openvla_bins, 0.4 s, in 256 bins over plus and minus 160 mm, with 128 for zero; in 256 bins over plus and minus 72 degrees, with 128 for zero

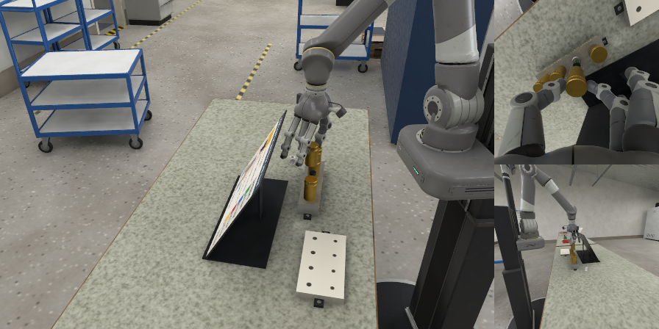R 200 -61 1317, 2 84 54, -72 38 -58, 34, tips 0 -30 176, 30 94 177, 0 27 178, -30 94 176. Base. Camera 854, -2 -84 -54

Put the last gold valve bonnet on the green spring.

130 131 128 128 128 128 31 128 128 128 128 128 128 128 128 128 128 128 128 128 128 128
